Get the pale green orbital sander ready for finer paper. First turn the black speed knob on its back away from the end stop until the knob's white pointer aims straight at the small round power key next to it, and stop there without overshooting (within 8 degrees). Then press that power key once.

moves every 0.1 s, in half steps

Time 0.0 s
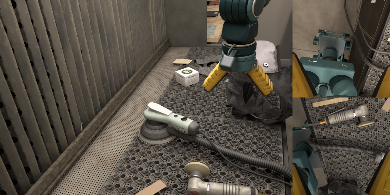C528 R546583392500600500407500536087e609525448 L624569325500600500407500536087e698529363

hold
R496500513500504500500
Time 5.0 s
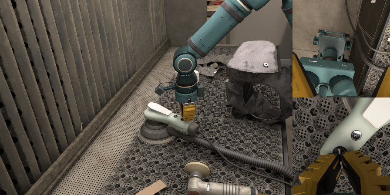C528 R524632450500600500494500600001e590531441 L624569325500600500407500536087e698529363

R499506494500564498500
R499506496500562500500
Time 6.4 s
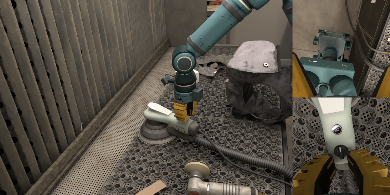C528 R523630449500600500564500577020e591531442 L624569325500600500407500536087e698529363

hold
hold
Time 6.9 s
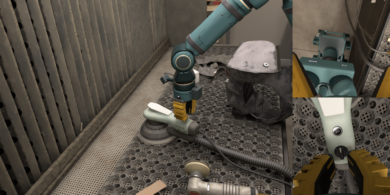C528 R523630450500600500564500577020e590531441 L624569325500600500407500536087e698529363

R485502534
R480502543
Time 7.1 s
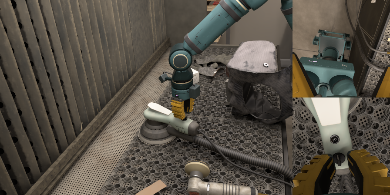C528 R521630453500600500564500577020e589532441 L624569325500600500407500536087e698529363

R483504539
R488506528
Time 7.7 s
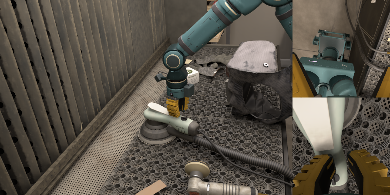C528 R518633459500600500564500577020e584534440 L623569325500600500407500536087e698529363

R500508500
R502506500
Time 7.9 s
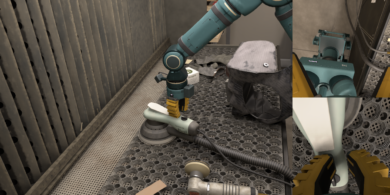C528 R518633459500600500564501577019e584534440 L624569325500600500407500536087e698529363

hold
hold
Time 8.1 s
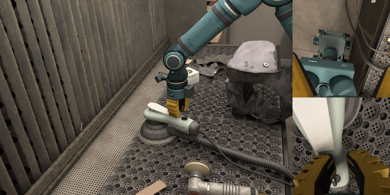C528 R518633459499600500564501577019e584534440 L624569325500600500407500536087e698529363

R502484500
R504460497500500498540
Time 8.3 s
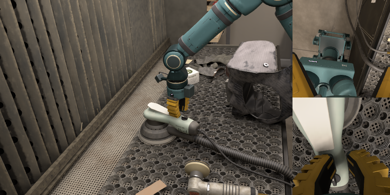C528 R518632459500600500564501577019e584534440 L623570325500600500407500536087e698529363

R510430497500500500540
R522412495500500500540
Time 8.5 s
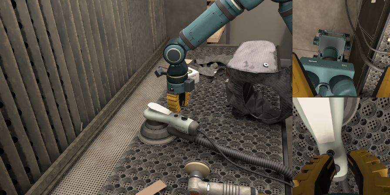C528 R519625459500600500564500577020e589532442 L623569325500600500407500536087e698529363

R535410491500500500540
R543422488502500498540
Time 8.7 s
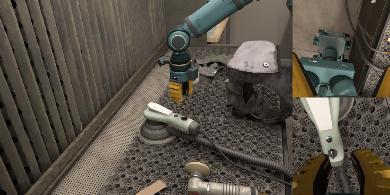C528 R523615458499600500564501577043e597528445 L624569325500600500407500536087e698529363

R543442488502500498540
R539460489500500500524
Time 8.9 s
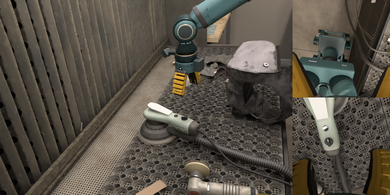C528 R527609457500600500564500577078e605527448 L624569325500600500407500536087e698529363

R523480495
hold
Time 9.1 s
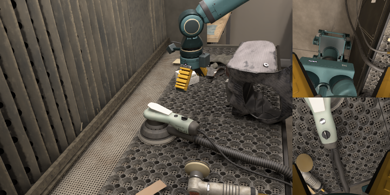C528 R530606456499600500564500577087e609526450 L624569325500600500407500536087e698529363

hold
hold
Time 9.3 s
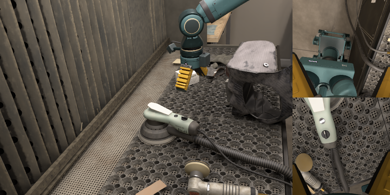C528 R530606456500600500564500577087e609526450 L623569325500600500407500536087e698529363

hold
hold
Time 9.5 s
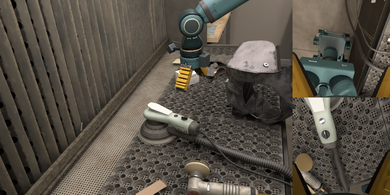C528 R530606456500600500564500577087e609526450 L624569325500600500407500536087e698529363

hold
hold
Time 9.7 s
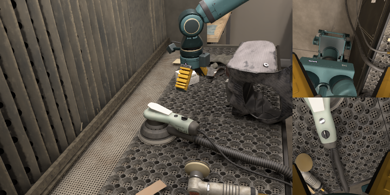C528 R530606456500600500564500577087e609526450 L624569325500600500407500536087e698529363

hold
hold
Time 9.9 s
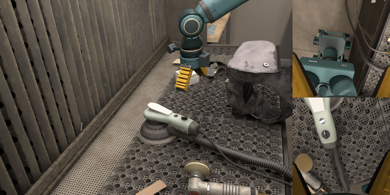C528 R530606456500600500564500577087e609526450 L624569325500600500407500536087e698529363

hold
hold
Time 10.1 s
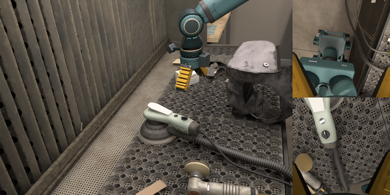C528 R530606456500600500564500577087e609526450 L624569325500600500407500536087e698529363

hold
hold
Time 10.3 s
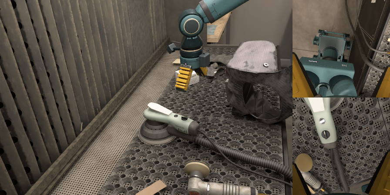C528 R530606456500600500564500577087e609526450 L624569325500600500407500536087e698529363

done
